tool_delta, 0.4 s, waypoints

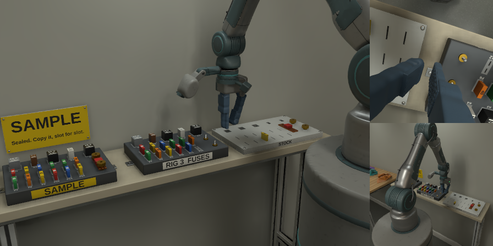R 123 420 1166, 0 100 0, -90 0 -44, 13. Base. Camera 489, -1 34 94, 100 2 0

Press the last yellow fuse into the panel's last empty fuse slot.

R525382522501500500500 B500500500
